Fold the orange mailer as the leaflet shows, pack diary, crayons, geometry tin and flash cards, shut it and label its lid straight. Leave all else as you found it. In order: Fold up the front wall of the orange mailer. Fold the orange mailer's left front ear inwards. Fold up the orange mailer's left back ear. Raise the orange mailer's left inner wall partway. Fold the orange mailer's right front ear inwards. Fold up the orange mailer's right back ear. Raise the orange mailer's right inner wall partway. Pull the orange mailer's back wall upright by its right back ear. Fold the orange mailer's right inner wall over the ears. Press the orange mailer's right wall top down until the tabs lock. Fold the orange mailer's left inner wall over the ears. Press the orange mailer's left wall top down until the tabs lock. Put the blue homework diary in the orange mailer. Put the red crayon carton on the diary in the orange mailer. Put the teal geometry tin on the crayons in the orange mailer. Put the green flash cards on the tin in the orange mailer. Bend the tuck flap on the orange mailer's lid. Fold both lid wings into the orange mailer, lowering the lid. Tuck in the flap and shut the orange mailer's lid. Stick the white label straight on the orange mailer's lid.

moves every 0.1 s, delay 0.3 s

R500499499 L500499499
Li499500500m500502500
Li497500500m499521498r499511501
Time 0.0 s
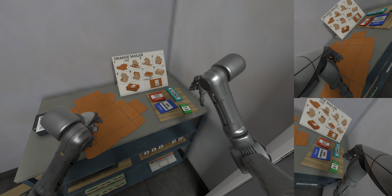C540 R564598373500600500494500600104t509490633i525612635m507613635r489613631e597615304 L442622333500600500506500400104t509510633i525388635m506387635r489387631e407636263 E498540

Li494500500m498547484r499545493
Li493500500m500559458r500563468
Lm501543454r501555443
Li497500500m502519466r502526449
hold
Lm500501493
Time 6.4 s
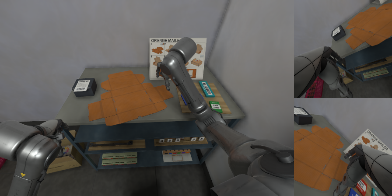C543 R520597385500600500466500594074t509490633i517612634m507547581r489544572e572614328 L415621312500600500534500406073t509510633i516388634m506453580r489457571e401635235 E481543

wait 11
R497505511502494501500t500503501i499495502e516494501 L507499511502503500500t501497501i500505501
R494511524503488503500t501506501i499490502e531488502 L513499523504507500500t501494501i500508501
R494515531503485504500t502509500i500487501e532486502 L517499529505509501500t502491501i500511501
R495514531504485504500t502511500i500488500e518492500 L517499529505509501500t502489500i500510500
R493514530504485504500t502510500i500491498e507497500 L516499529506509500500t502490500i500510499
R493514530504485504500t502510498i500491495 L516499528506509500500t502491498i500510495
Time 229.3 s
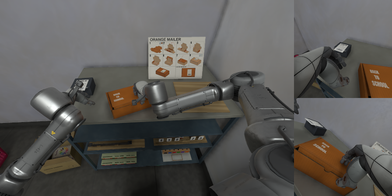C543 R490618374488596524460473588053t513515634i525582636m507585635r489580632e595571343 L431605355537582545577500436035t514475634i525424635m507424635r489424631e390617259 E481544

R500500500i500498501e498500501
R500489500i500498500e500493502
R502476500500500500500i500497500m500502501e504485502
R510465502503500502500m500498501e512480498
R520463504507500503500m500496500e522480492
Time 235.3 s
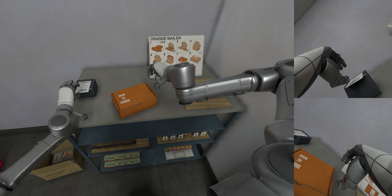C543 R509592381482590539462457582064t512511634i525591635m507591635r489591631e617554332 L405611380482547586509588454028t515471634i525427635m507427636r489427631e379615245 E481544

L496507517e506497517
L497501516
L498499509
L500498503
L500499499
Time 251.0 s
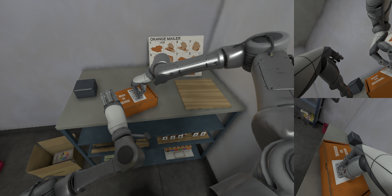C543 R490618380499600500402499520000t518547633i523555635m506549632r489555631e593540347 L465598342458547578521588459104t509510633i525388635m506387636r488387631e416630265 E481544

R501476501500501500500t492452503i504548503m501548506r500543503
R501464507502504502500t492448499i502549499m500554499r500546501
R502459514502508504500i500539495r500532498
R503459523503511507500i497521495r500515497e507485494
R504460529503513508500r500510497
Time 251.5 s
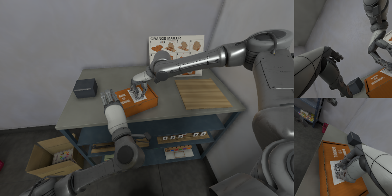C543 R490614379499600500402499520035t514524637i528574640m507576640r489575635e594538345 L466598341458547578522588458104t509510633i525388635m506387636r488387631e416630263 E481544

R503460531504514509500t500499500i498503499
R503467525503512508500
R501482513502507504500
Rt500501501i499500500
hold
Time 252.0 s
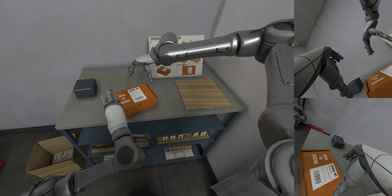C543 R491594392488599505409487539104t508488632i526613635m506613636r489612632e598531342 L466597341458547578522588458104t509510633i525388635m506387636r488387631e416630263 E481544

Rt500501501
hold
hold
R500500498
hold
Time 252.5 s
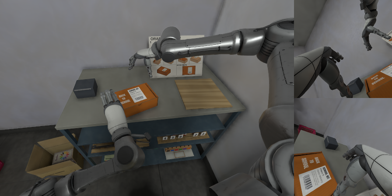C543 R491589396485599508412483544104t509489633i525613635m506613636r489613631e599530341 L466597341458547578522588458104t509510633i525388635m506387636r488387631e416630263 E481544

hold
R499499498
hold
hold
hold
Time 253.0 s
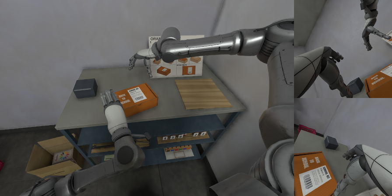C543 R491589396485599508412483544104t509490633i525613635m506613636r489613631e599531341 L466597341458547578522588458104t509510633i525388635m506387636r488387631e416630263 E481544

hold
hold
hold
hold
hold
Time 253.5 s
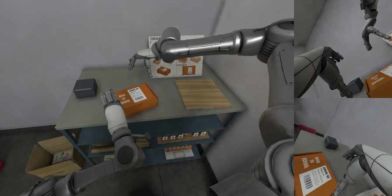C543 R491589396485599508412483544104t509490633i525613635m506613636r489613631e599531341 L466597341458547578522588458104t509510633i525388635m506387636r488387631e416630263 E481544

done
